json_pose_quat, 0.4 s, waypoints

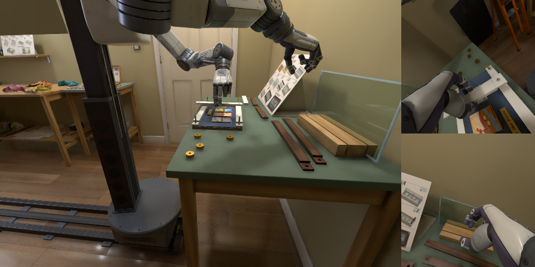R 663 -284 1027, 28 32 -90, 94 -27 20, 29, tips 15 25 124, 24 69 125, 6 69 125, -10 41 66, -21 39 60. L 420 -126 888, 1 -2 -100, 21 98 -2, 21, tips 15 -28 124, 24 -64 126, 6 -65 125, -10 -43 56, -22 -42 51. Base. Camera 299 -889 1078, 5 92 -40, 100 -6 -3
{"right": {"position": [0.663, -0.284, 1.027], "rotation": [0.040, -0.766, -0.604, -0.217], "gripper": 0.029, "thumb": [0.015, 0.025, 0.124], "index": [0.024, 0.069, 0.125], "middle": [0.006, 0.069, 0.125], "ring": [-0.010, 0.041, 0.066], "little": [-0.021, 0.039, 0.060]}, "left": {"position": [0.420, -0.126, 0.888], "rotation": [0.007, 0.108, 0.994, -0.008], "gripper": 0.021, "thumb": [0.015, -0.028, 0.124], "index": [0.024, -0.064, 0.126], "middle": [0.006, -0.065, 0.125], "ring": [-0.010, -0.043, 0.056], "little": [-0.022, -0.042, 0.051]}, "base": [0.000, 0.000, 0.000]}

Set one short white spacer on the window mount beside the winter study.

{"right": {"position": [0.727, -0.330, 1.043], "rotation": [0.039, -0.765, -0.603, -0.222], "index": [0.024, 0.068, 0.125], "ring": [-0.010, 0.041, 0.065]}, "left": {"position": [0.402, -0.197, 0.885], "rotation": [0.001, 0.119, 0.993, 0.002], "gripper": 0.006, "thumb": [0.017, -0.041, 0.121], "index": [0.023, -0.057, 0.124], "middle": [0.006, -0.059, 0.123], "ring": [-0.011, -0.043, 0.055]}}
